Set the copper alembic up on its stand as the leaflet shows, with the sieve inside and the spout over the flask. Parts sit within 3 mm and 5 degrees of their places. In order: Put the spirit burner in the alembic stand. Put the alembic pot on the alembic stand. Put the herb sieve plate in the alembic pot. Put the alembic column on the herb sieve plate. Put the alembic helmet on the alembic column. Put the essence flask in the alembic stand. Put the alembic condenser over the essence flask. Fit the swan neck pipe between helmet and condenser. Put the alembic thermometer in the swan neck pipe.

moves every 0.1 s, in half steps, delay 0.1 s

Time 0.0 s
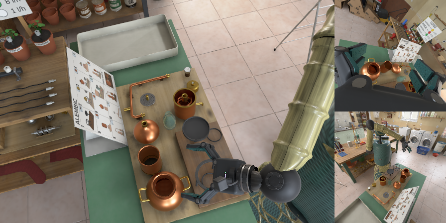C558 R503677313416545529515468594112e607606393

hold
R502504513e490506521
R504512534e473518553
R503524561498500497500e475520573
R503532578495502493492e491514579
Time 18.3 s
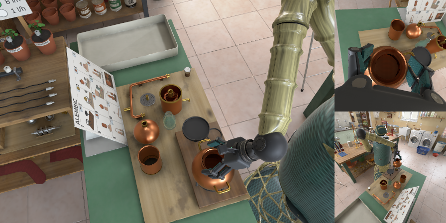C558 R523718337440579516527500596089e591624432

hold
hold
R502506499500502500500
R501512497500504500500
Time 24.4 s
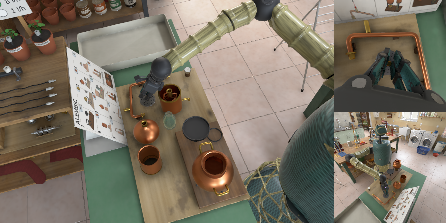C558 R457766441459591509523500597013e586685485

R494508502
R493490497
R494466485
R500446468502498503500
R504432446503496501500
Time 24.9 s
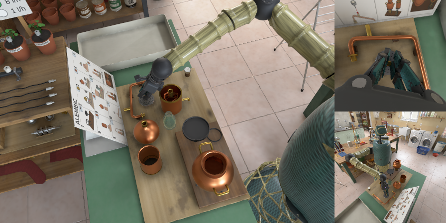C558 R456761439455588510523500597013e586681484

R505428433500494500500
R511430424500490500500e496466481
R516434421500488500500
R520440420500488500500
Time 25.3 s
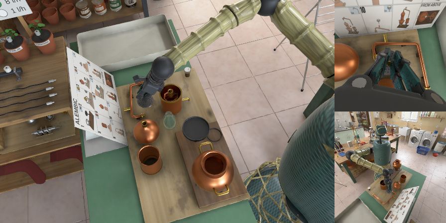C558 R458746424454588508517499599013e586673479

R526442419499488498500
R531444418499488498500
R534446418500488500500
R538450421500488500500
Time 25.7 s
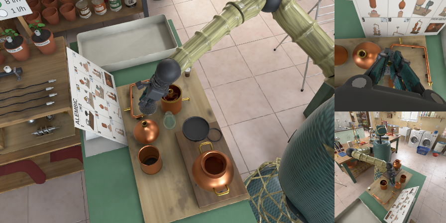C558 R464734406453588504508499600013e586664475

R543450417499488498500
R546452419499488498500
R546454422500488500500
R550458422499488498500
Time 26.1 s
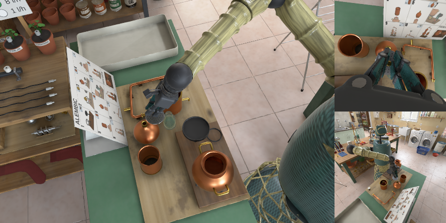C558 R474723388453588500499499600013e587656470

R552458420499488498500e503476483
R556462423500488500500
R559464423500486500500
R562464424499486498500
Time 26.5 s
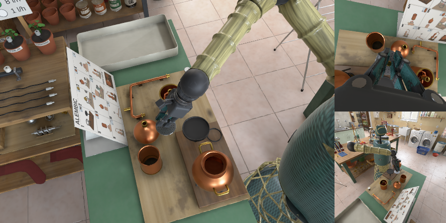C558 R486714371453588496490499599013e589650466

R563468425499488498500
R565472426499488498500
R567474427499488498500
R570478430500488500500
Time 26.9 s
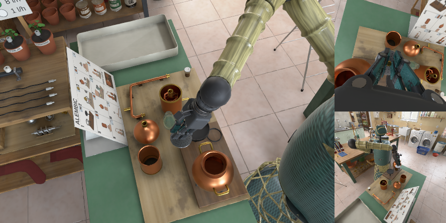C558 R501707354454589491480500598013e590643461

R572486431500488500500e500482478
R569496435499490498500
R561506444499494498500
R548516457
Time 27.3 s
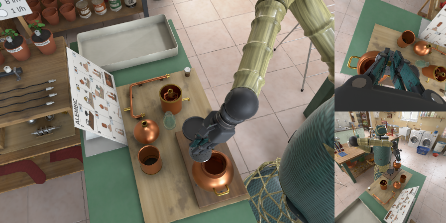C558 R517705340455588488473499596013e591638455

R534524472
R519528485499498498500
R508526494
R502514499
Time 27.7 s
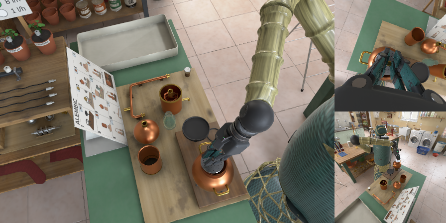C558 R523711335456589487472500596013e589638453

R500504500
hold
hold
R503496501502500496500
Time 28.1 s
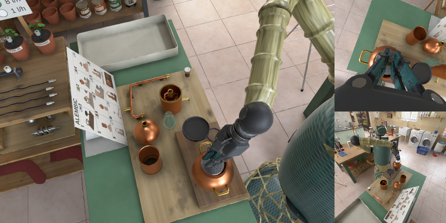C558 R523712335456589487472500596013e589638453

R504490499503500493500
R504488499503500493500
R503490501501500494500
R503494501
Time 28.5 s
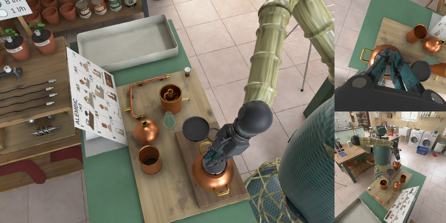C558 R524710335460591488472500596013e589638453

hold
R500498500502500499500
hold
hold
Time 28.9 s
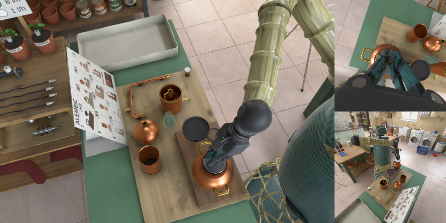C558 R524709335461591489471500596013e589638452

R502508499
R502514499501500497500
R499516498
R499518498
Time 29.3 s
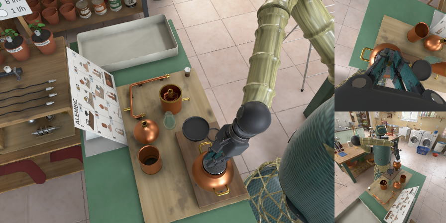C558 R524712335462592489472500596013e588639452

R500520500
R500520500
R500516500
R500512500
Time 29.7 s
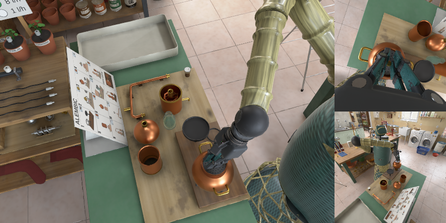C558 R524716335462592489471500596013e587639452

hold
R502502499
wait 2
R500502500500500500515
hold
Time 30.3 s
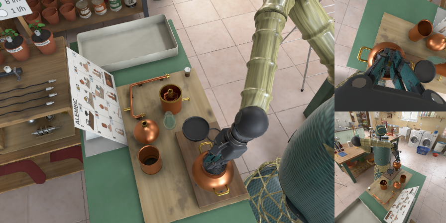C558 R524717335462592489472500596013e587640452

hold
hold
R504488499
R511468502
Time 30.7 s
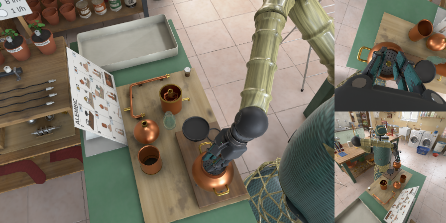C558 R524717335462592489472500596028e587640452

R508454509
R499450516
R475458527499502503508
R448476538497504507500
